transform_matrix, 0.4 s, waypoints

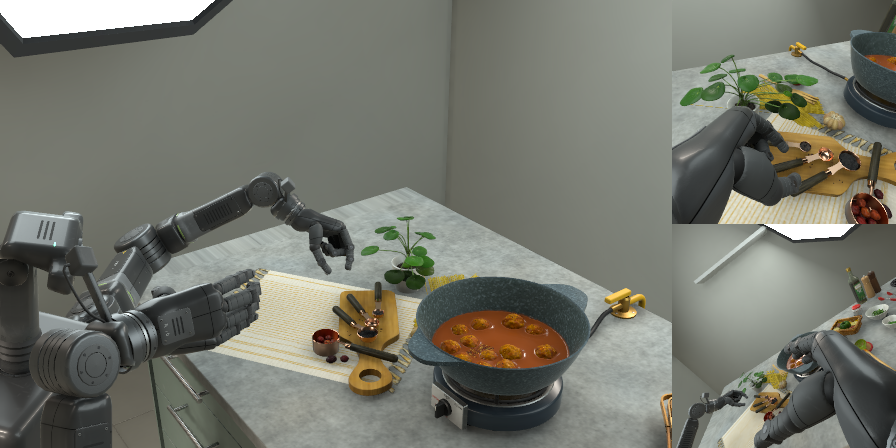R 388 -60 429, -18 95 -27, 97 22 12, 96, tips 15 -12 123, 21 106 124, 4 106 125, -13 107 122, -28 104 102. L 427 570 119, 35 -52 -78, -83 -55 0, 17, tips 15 -24 124, 15 -69 125, 7 -43 74, -10 -40 66, -21 -39 59. Camera 743 -904 949, -19 88 -44, 98 20 -3
right matrix: -0.178 0.967 -0.184 0.388 0.237 0.223 0.945 -0.060 0.955 0.125 -0.269 0.429; gripper: 0.096; thumb: 0.015 -0.012 0.123; index: 0.021 0.106 0.124; middle: 0.004 0.106 0.125; ring: -0.013 0.107 0.122; little: -0.028 0.104 0.102
left matrix: 0.426 -0.835 0.348 0.427 -0.650 -0.550 -0.525 0.570 0.630 -0.003 -0.777 0.119; gripper: 0.017; thumb: 0.015 -0.024 0.124; index: 0.015 -0.069 0.125; middle: 0.007 -0.043 0.074; ring: -0.010 -0.040 0.066; little: -0.021 -0.039 0.059

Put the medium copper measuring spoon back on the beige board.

right matrix: -0.179 0.967 -0.182 0.388 0.237 0.222 0.946 -0.060 0.955 0.126 -0.269 0.430
left matrix: 0.424 -0.837 0.345 0.391 -0.651 -0.547 -0.527 0.560 0.630 -0.001 -0.777 0.160; gripper: 0.037; thumb: 0.015 -0.011 0.124; index: 0.015 -0.083 0.125; middle: 0.007 -0.043 0.075; ring: -0.010 -0.040 0.065; little: -0.021 -0.040 0.059
